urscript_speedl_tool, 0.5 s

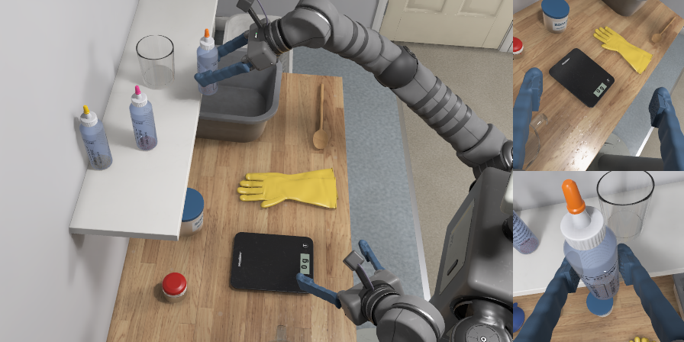R -69 773 835, -82 57 5, 6 0 100, 39. L 194 919 465, -29 63 73, 88 -13 46, 124. Camera 1317, 4 80 60, 100 -5 0

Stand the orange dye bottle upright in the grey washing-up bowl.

speedl(in_tool([-0.146, 0.166, 0.049, -0.18, -0.01, 0.11]), a=5) # right
rq_move(179) # right
speedl(in_tool([0.000, 0.000, 0.000, 0.00, 0.00, 0.00]), a=5) # left
rq_move(0) # left
